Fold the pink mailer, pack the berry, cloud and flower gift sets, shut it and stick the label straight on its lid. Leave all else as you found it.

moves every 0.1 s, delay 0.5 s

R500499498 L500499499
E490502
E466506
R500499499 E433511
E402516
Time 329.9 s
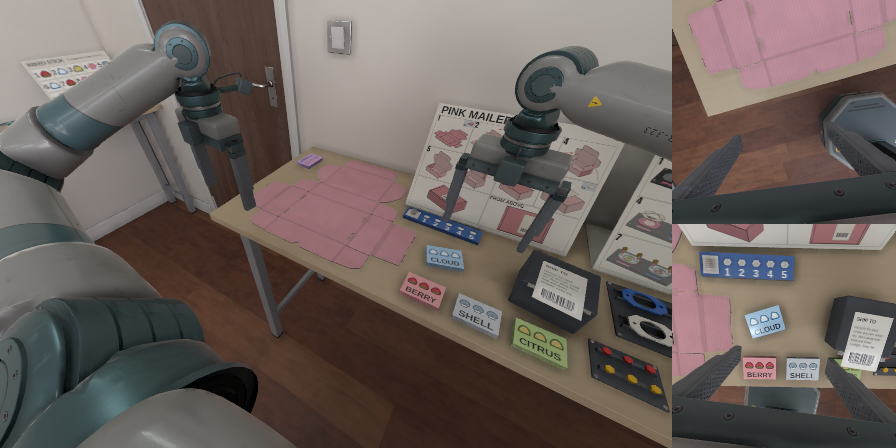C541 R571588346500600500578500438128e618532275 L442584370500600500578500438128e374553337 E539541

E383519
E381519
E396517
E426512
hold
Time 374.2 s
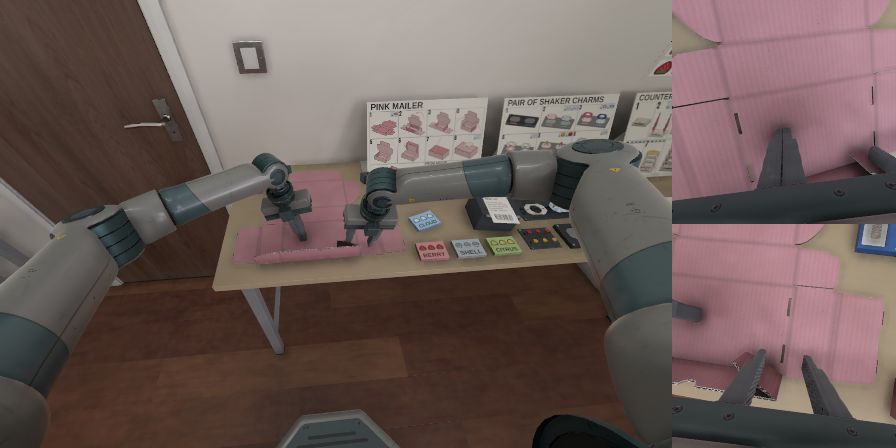C548 R516658372487597520599511509056e603567337 L475663381521598503597479508000e400589321 E495548

R528479516e520482493
R535483508e528484488
R538488504499500500500 L501511496
R532493519496500498500 L501502496
R524498539493499495482 L500493498500500499500
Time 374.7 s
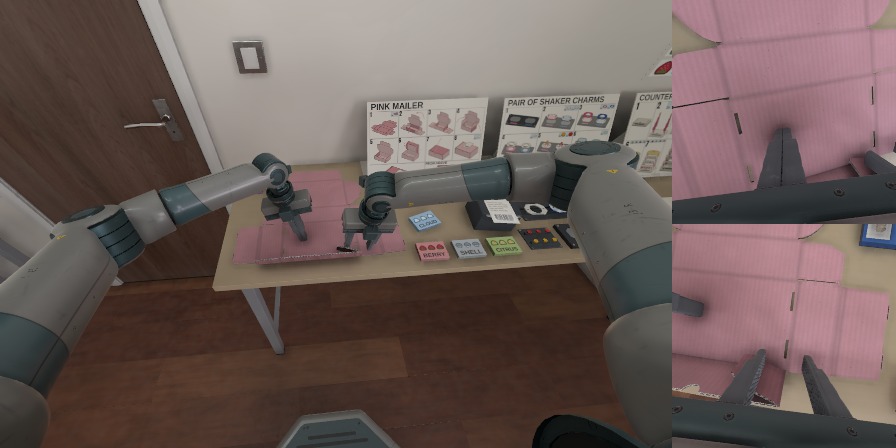C548 R516658371488597520599511509056e603567337 L475663381521598502597479508000e400589321 E495548

R517503555490499493500 L494491509500499495500
R512507561489499493460 L486491523501499490500
R509510559489499493500 L480493533501498487500e494500497
R508514556490499493500 L479496535501498486500
R506513547492499495500 L484501528501499489500
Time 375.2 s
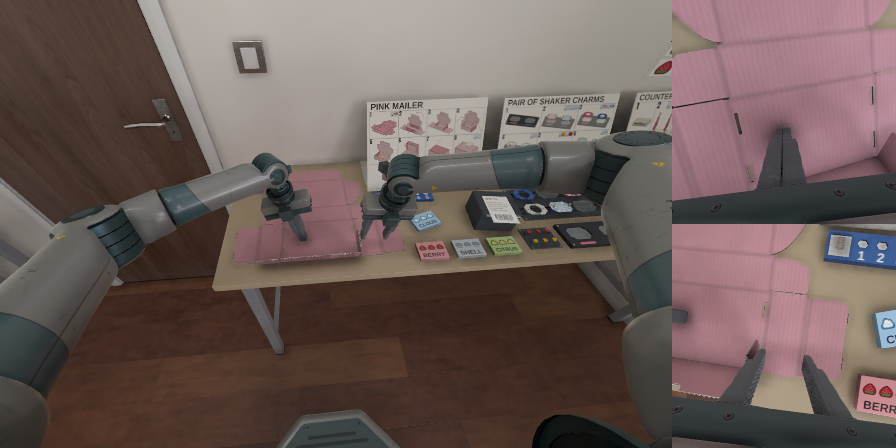C548 R530651378488598518599510509055e611560334 L475662381521598502598479508000e399588321 E495548

R505511535 L490507516
R503507521 L496512506
R502504510 L499515501
L500515499501499500500
R500501502501500499500
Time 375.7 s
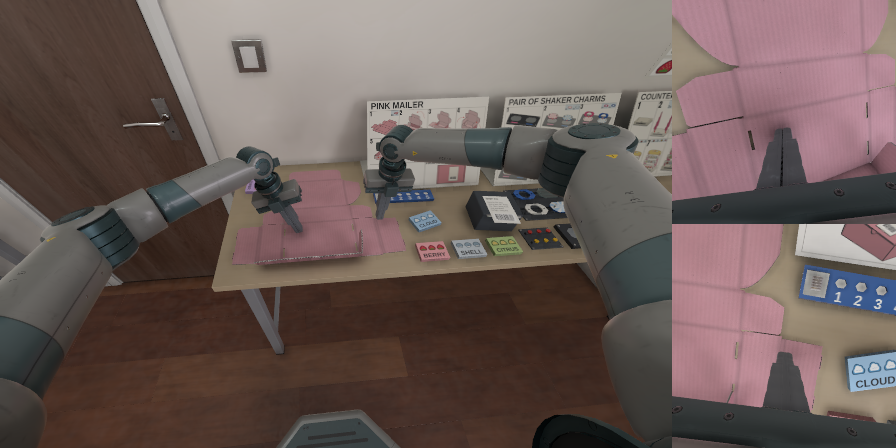C548 R535655398497600504600503509000e596562339 L470660389532595503594468509000e397588319 E495548

L500514499
R500501501
hold
hold
hold
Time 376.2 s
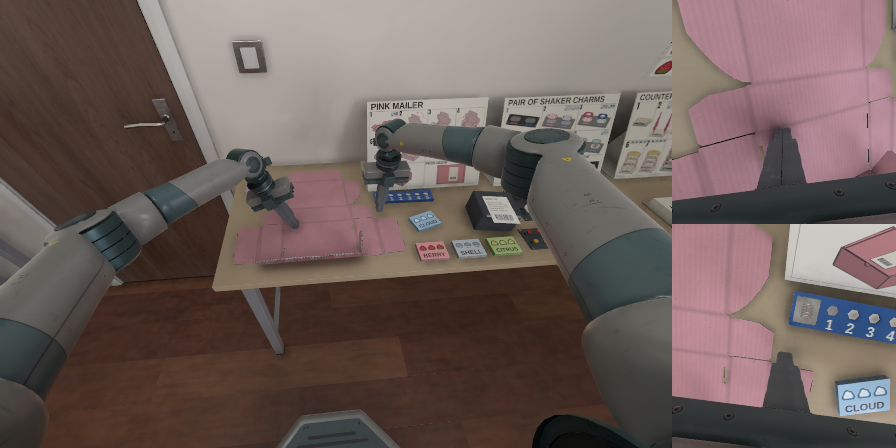C548 R536658408499600500599501510000e585566343 L468662394538592504592462509000e398590319 E495548

hold
R500500501
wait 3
R499507499
R499514498
R498518497
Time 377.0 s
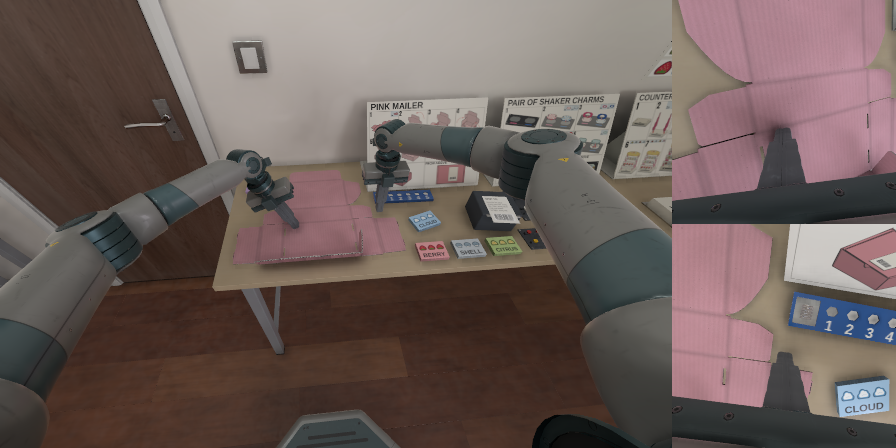C548 R536658409500600500600500510000e585566344 L468662394538592504592461509000e398591319 E495548

R498517497
R498512495
R498507493
R493503493 L501513499
R489503493 L502513499
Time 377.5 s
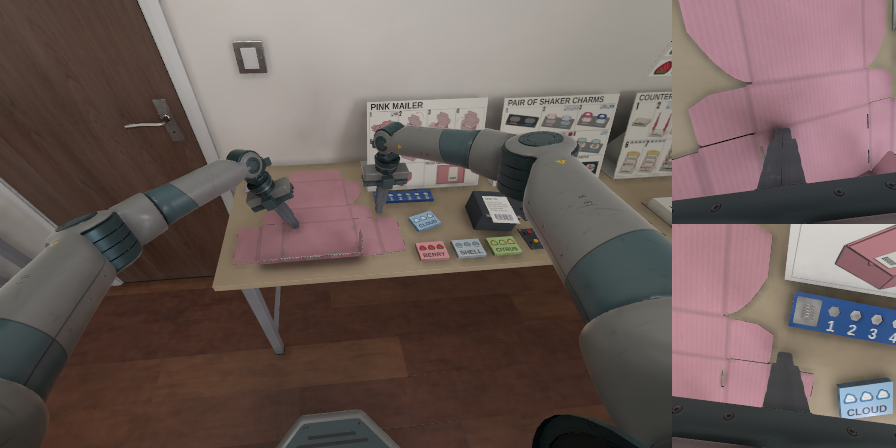C548 R536660409500600500599500510000e584567344 L468662394538592504592462509000e398591319 E495548

R488503496
R490503498
R492500499
R492497499
R492494499500500502500
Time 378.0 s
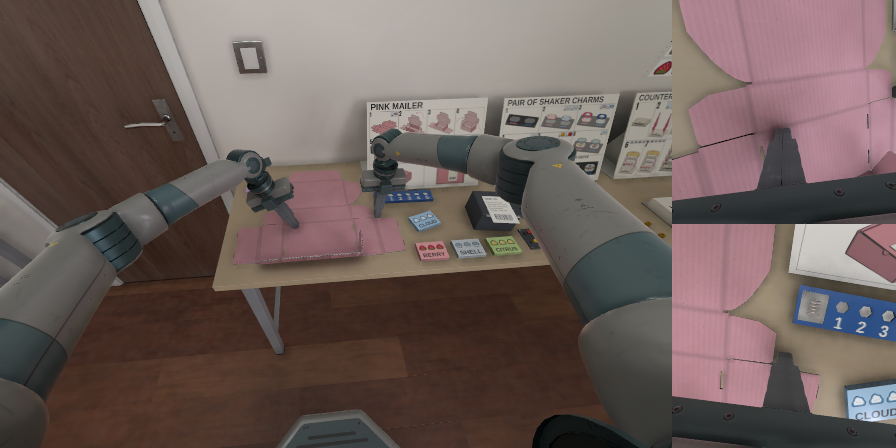C548 R534663407500600501599500510000e584569343 L468662394538592504592462509000e398591320 E495548

R492491499500500504500
R491488499499500509500
R490488498499499513500
R490488498498500519500
R489489498497500523500
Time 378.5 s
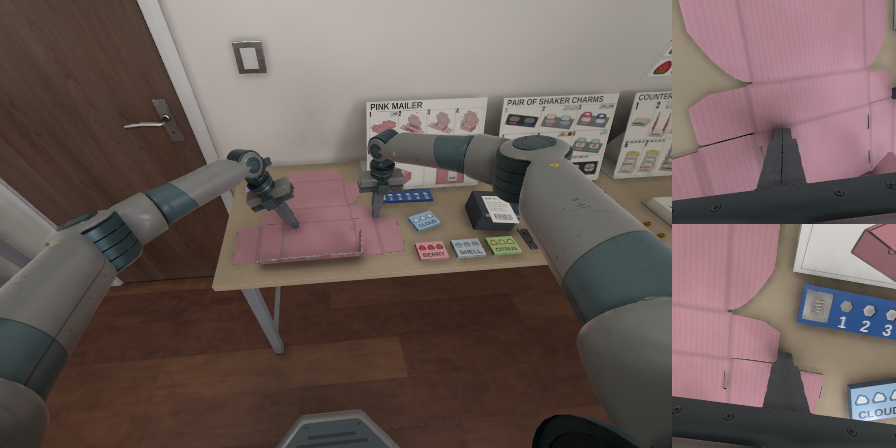C548 R533663407501600500600499510000e583569344 L468662394538593504592462509000e398590320 E495548

R488489498497500526500
R486489498497500526500
R485489498497500527500
R483489498497500527500
R481489498498500526500
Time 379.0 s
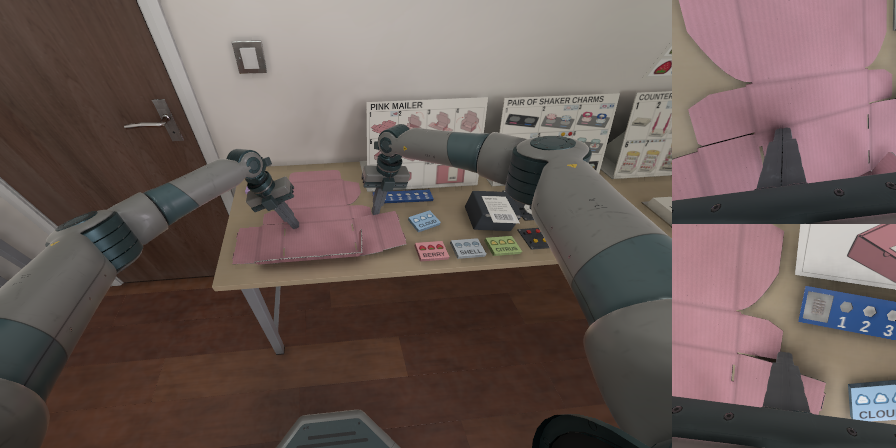C548 R532659406488599499599512510000e588568342 L468662394538593504592462509000e398590320 E495548

R479489497498500524500 L501513499
R476489497498500518500
R472490497 L500513499
R467492496500500503500
R465496496500500498500
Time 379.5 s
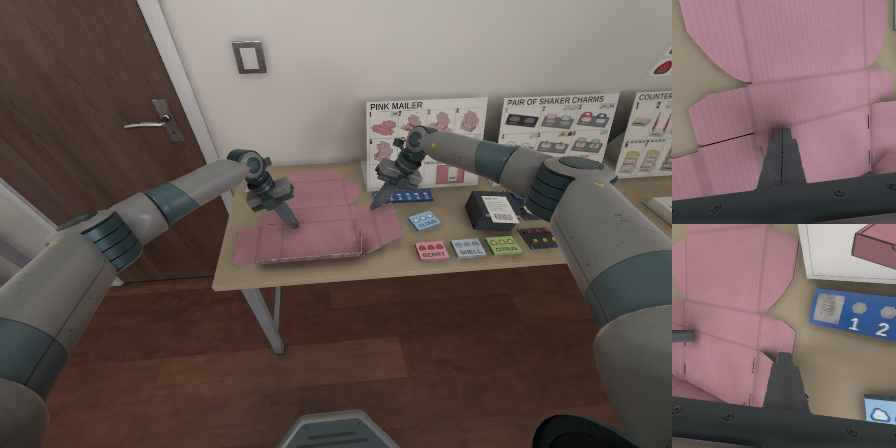C548 R529655406455589496589545509000e599575337 L467662394537593504592462509000e397590320 E495548

R473499497501500496500
R486497499501500496500
R504497502501500491500e494484507
R517496505501500485500
R527499509502500479500
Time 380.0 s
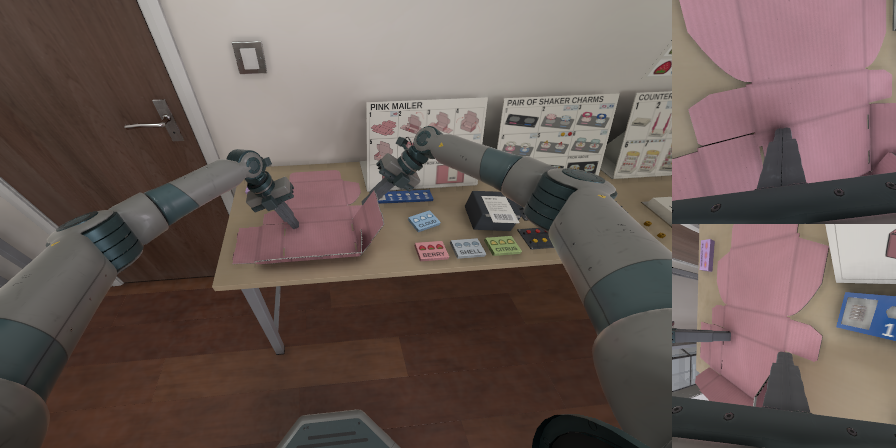C548 R521650405440580494580560508000e600579335 L467662395538593504592462509000e398591320 E495548

R533505512502500476500
R534514514503500475500
R532523515502500475500
R526530511502500475500
R520532507503500475500
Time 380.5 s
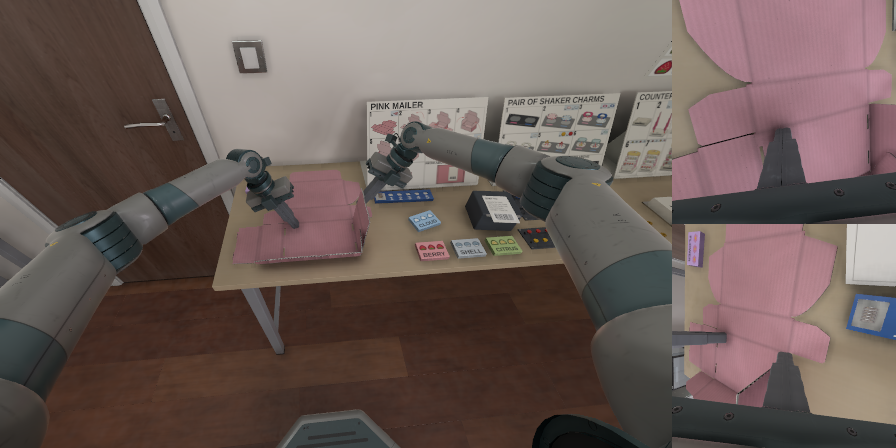C548 R519649405451587495586549509000e597575338 L468662394538592504592462509000e398590320 E495548

R513529503503500479500
R506524501502500484500 L500513499
R500515500
R496508499501500495500
R493503499
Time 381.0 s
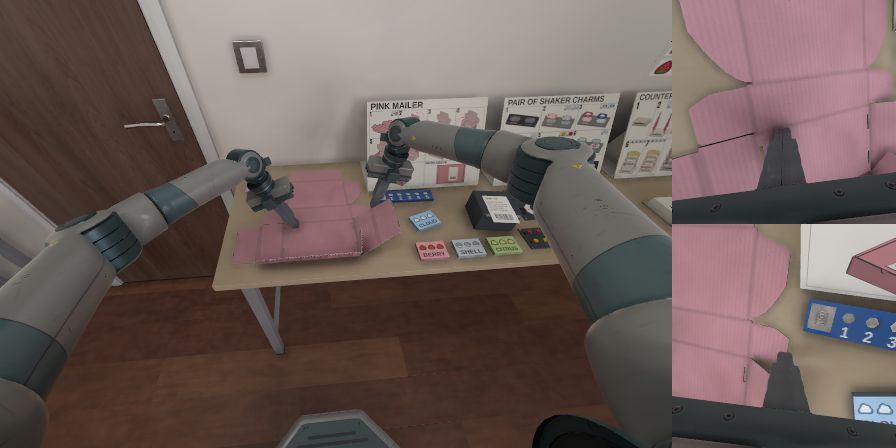C548 R532656410482598498598518510000e589568342 L468662394538592504592462509000e398590320 E495548

R491503499
R491503499
hold
hold
R494499499
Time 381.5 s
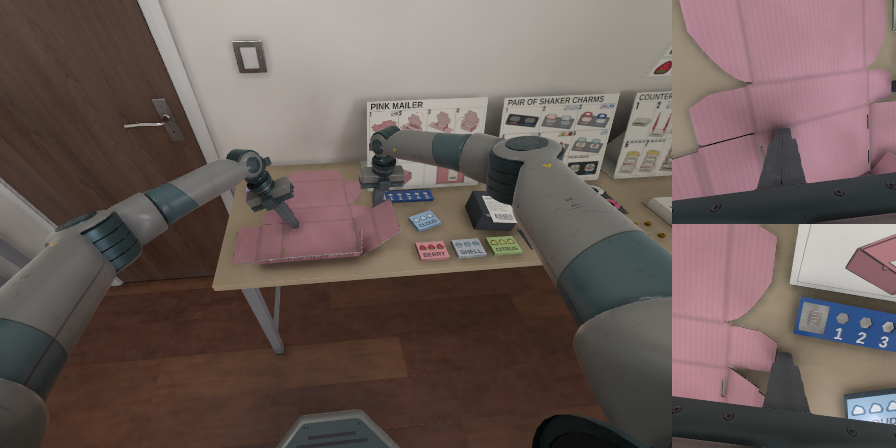C548 R534663411500600500599500510000e580569344 L468662394538592504592462510000e398591320 E495548

R494495499499500502500
R493490499499500503500
R492486499499500504500
R490483498499500505500
R488481498499500506500
R485479498499500506500
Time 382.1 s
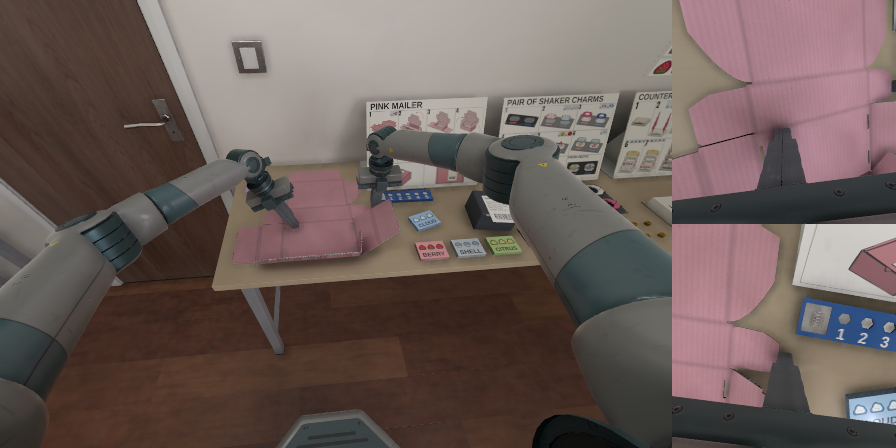C548 R532663411501600501599499510000e578569345 L467662394538592504592462510000e398591320 E495548

R482479497499500506500
R478479497499500506500
R473481497
R468484496
R464487496
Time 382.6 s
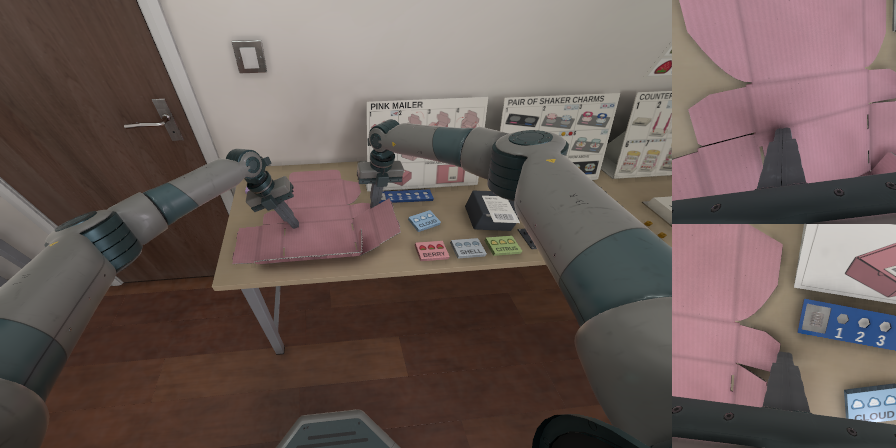C548 R531658410498600500599502510000e580567344 L468662394538592504592462510000e397590319 E495548

R463491496
R461495496
R461502496
R460508496
R463515496
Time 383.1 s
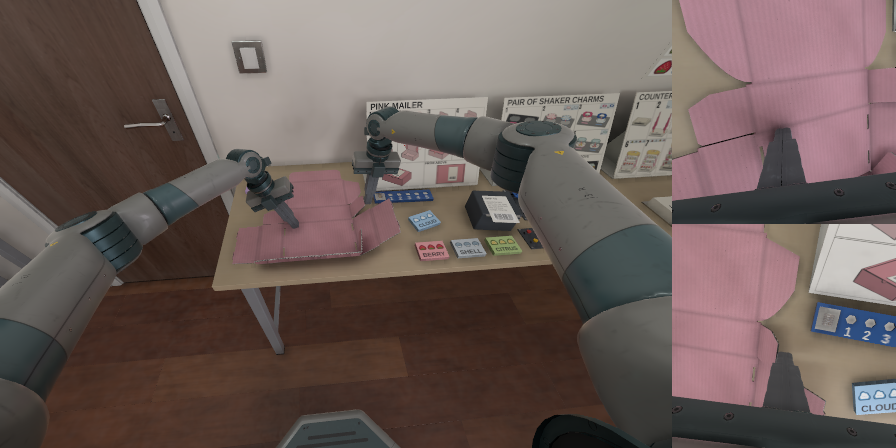C548 R524650410492600499599508510000e580563345 L468662394538592504592462509000e397591320 E495548

R467520497
R473524497
R479526498
R486525498
R491522499
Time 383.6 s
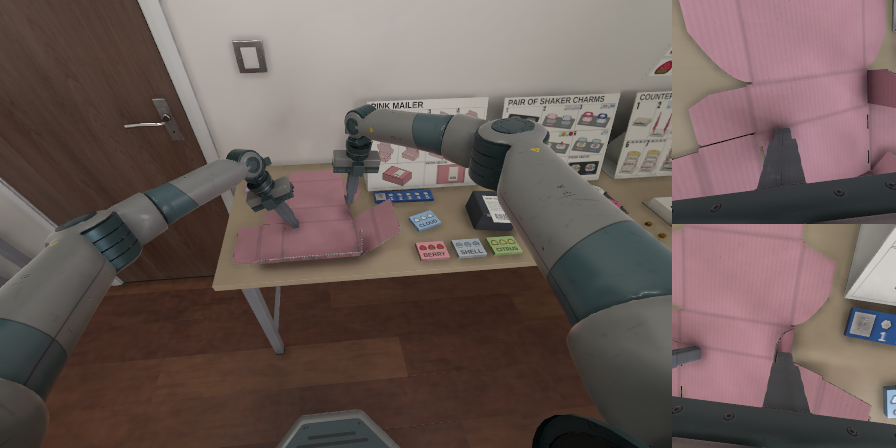C548 R509648408492600499599508510000e570563346 L468662394538592504592461510000e398591319 E495548

R495516499
R499507500 L500511499
R505490500 L500498499
R512475501 L500482498
R523462502e527473503 L498464491501500503500
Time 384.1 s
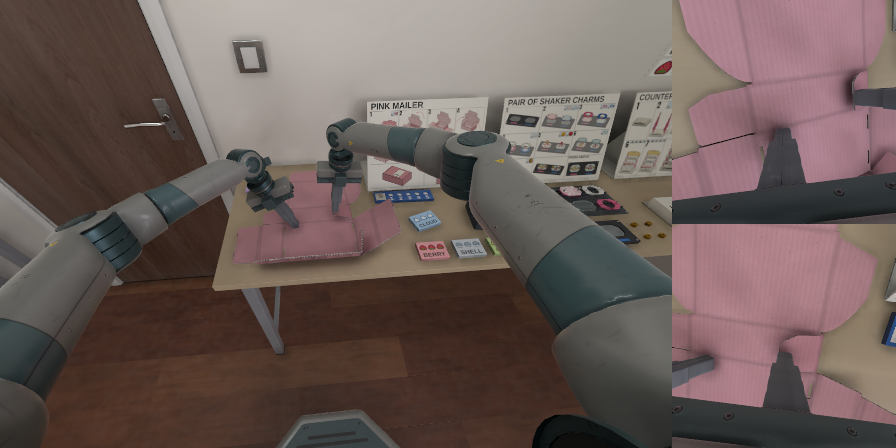C548 R499657407492600499599508510000e559569346 L468662394538592504592461509000e398591319 E495548

R531456502 L495447483503499505508
R534459501 L493438475505499507500e472467497
R529467499500500501500 L489441469505499508512e471468495
R511481488499500506500 L486455460504499508500e468474489
R493495475499500511500 L482471451504499508512e464483482
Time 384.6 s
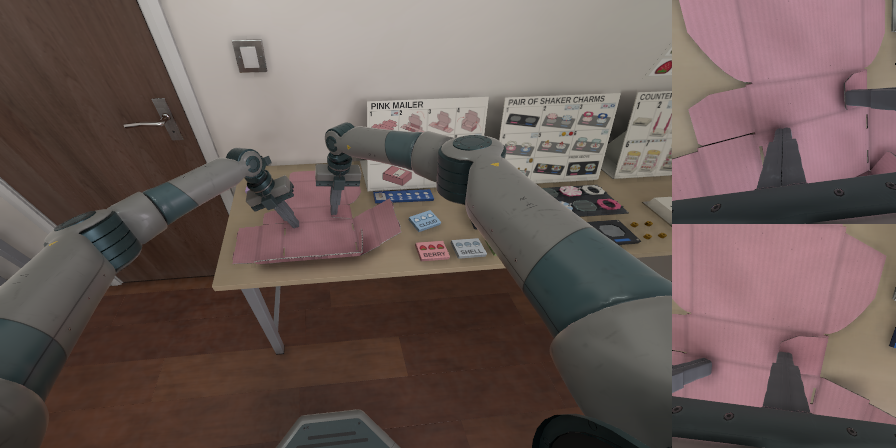C548 R499658406492600499599508510000e560569345 L468661393538592504592462510000e398590319 E495548

R484513470498500515500 L479484442503499507500e462490477
R485529472498500517500 L477491438504499507511
R490541479498500518500 L476496436503499508500
R495547487498500517500 L475501436503499508512
R498540492499500513500 L473510440503499508500
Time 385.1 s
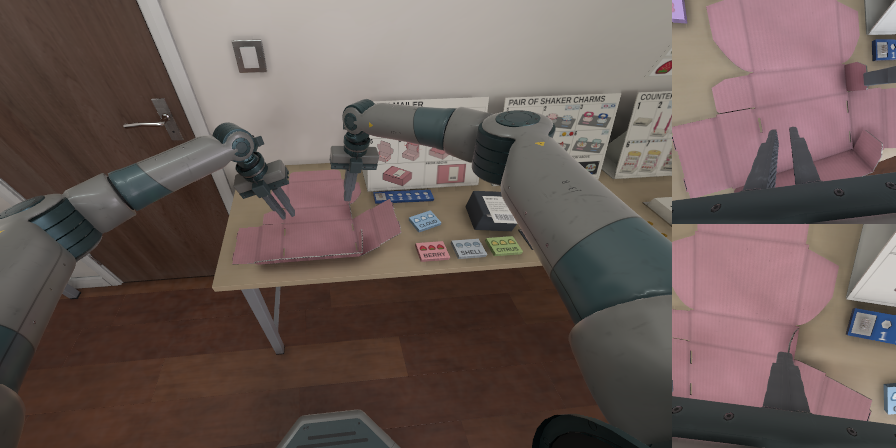C548 R509644407490599499599510510000e573560345 L465640384530595510595469509018e386579316 E495548

R500530496 L470520445503499508503
R499522498 L468530451504499508500
R500518499 L468534457504499507500
R501516499 L476527470502499505500
R501516499
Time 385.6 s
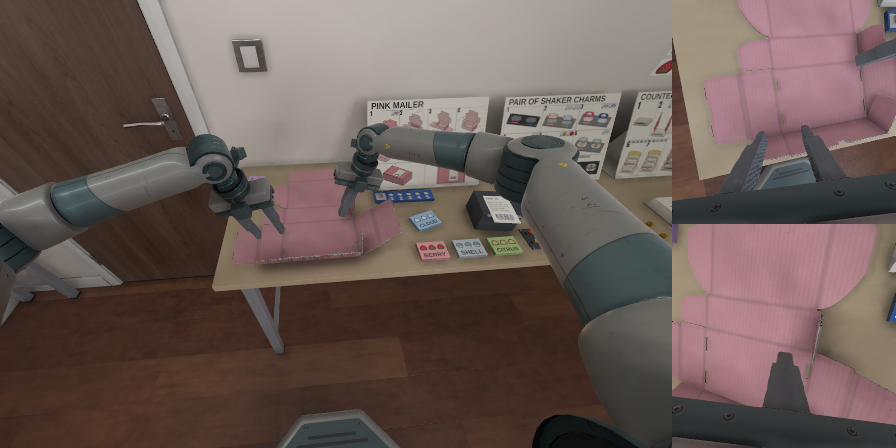C548 R504655397469595497594531510000e585570342 L456636361519597516597479509053e371576306 E495548

L495507495
hold
hold
hold
hold
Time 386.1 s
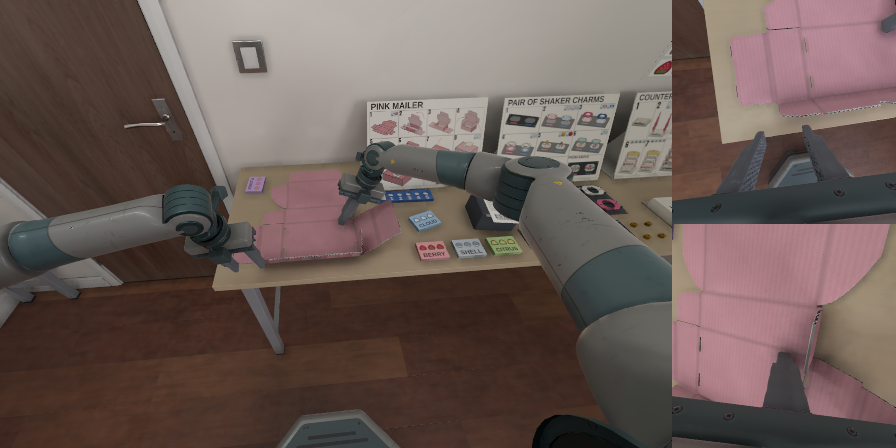C548 R504662398462592497592538510000e587577341 L444646343510597522599488510056e360580294 E495548

hold
L501500502
hold
L500500502
hold
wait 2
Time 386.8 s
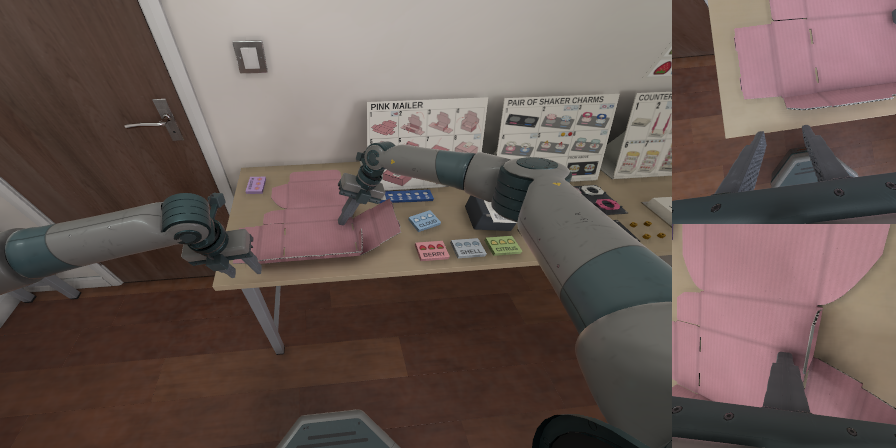C548 R504662398462592496592539509000e586578341 L443648342508597522599489510056e360581294 E495548

L500511507
L499521513e504506502
L498530518
L497531521
L497523526
L497513532501500500500
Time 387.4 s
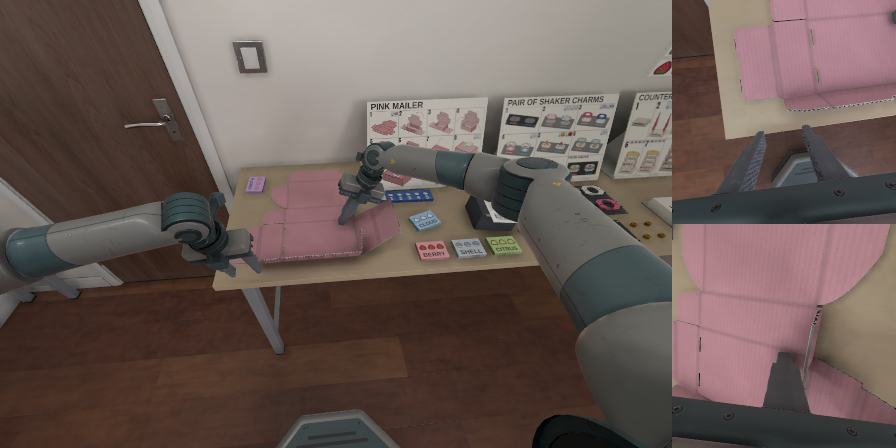C548 R504662398462592496592539509000e586578341 L443648343508597522599489510056e360581294 E495548

L502502536
L508497537
L517494535
L524494532
L529493530e530498529
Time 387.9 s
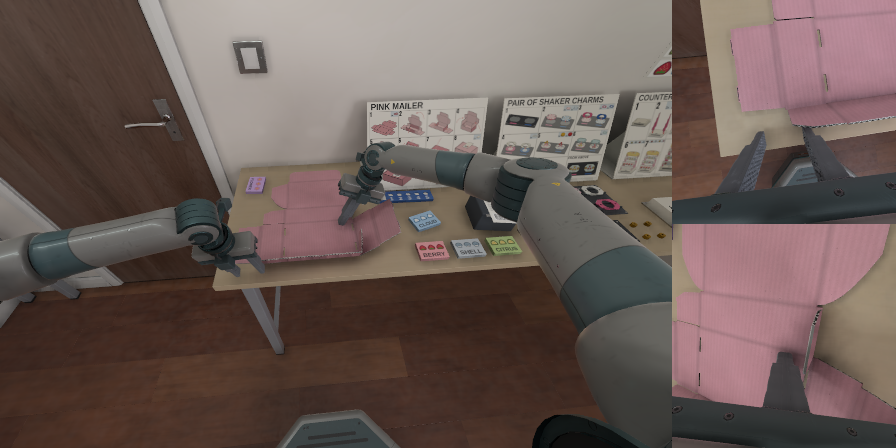C548 R504662398462592496592539509000e586578341 L442658349508597521599489510056e362584295 E495548

L532493528
L534495519
L534500507
L530504495
L525508487
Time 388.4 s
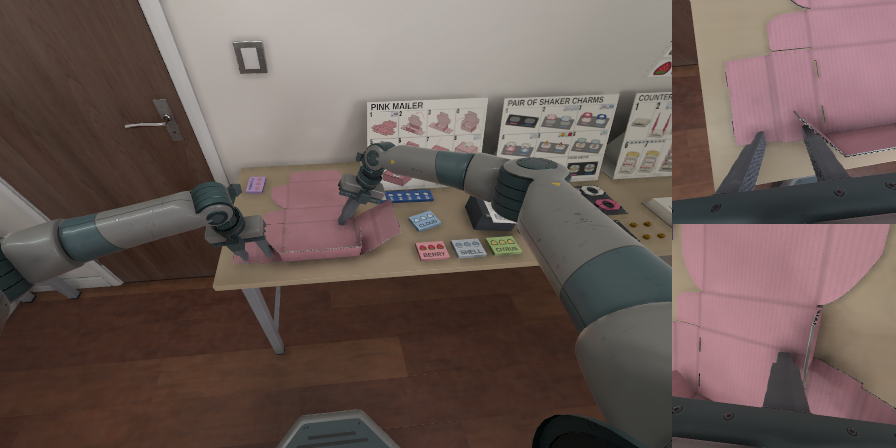C548 R504662398462592496592538509000e586578341 L445658363509597522599489510056e369585302 E495548

L518509484
L512508485
L506506490
L502502496
L495493506
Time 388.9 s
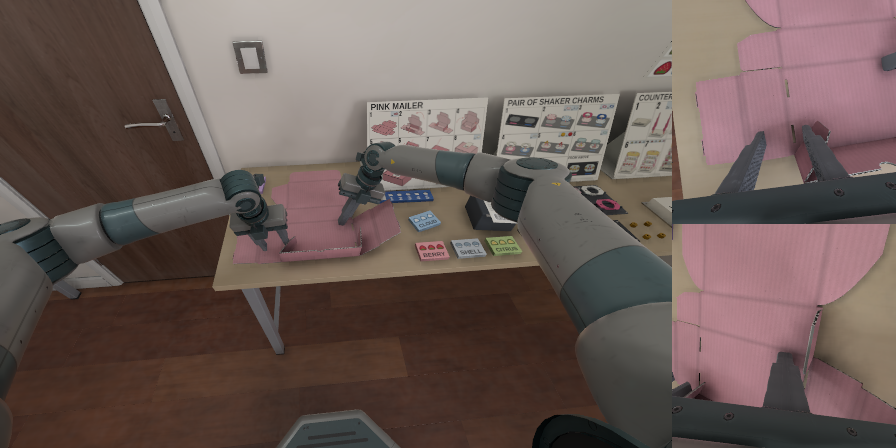C548 R504662398462592496592539509000e586578341 L458657369508597522599489510056e379586311 E495548

L488485513
L478479515
L470479510e480481493
L464483500
L462488497499500500500
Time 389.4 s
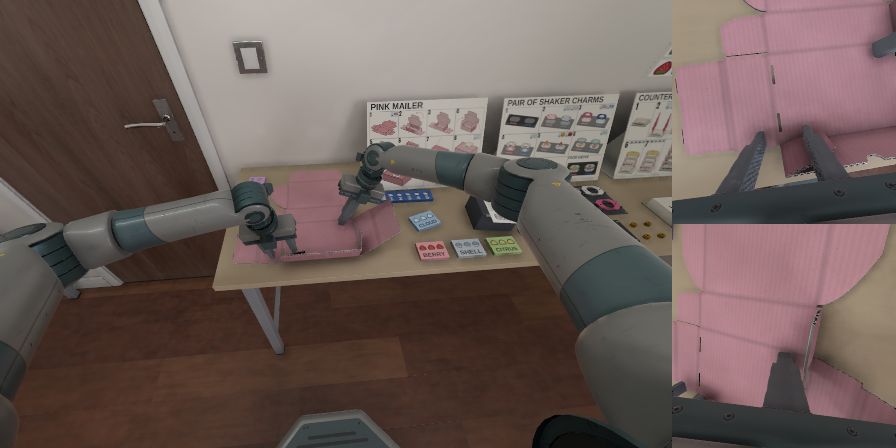C548 R504662398462592496592539509000e586578341 L463659364508597523599489510056e381588311 E495548

L465495512496500502500
L469500534492501503481
L473505553489501504500
L476509561487501505460
L478513560487500505463
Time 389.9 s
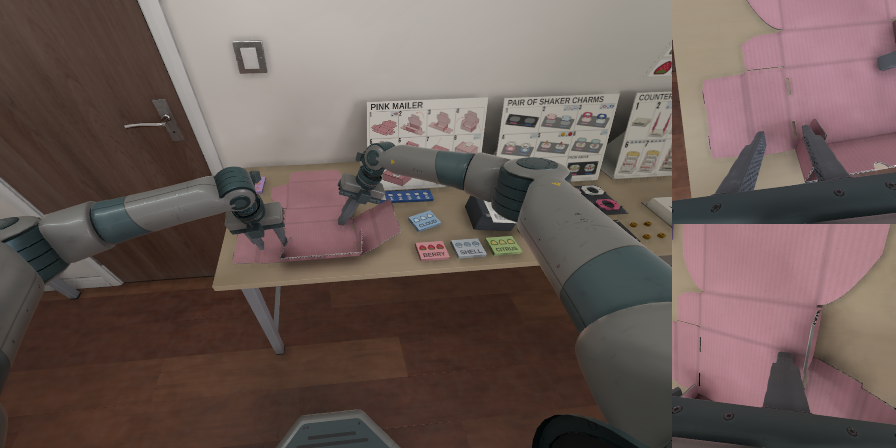C548 R504662398461592496592539509000e586578341 L454652368508597522599489510056e376583309 E495548

L480516557488500505500
L483515547492500504500
L488512535e539496523
L492507522e524497514
hold
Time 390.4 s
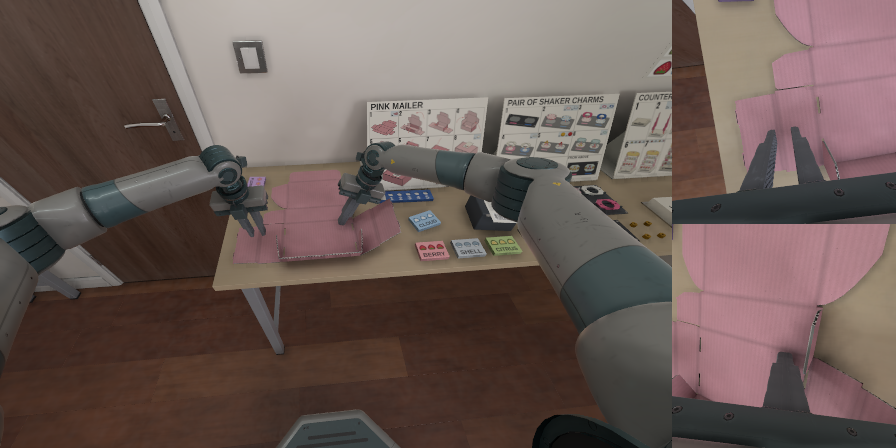C548 R504662398462592496592539509000e586577341 L441652380505599512599494510007e378579312 E495548

L498502505500500501500
hold
hold
hold
L500507500
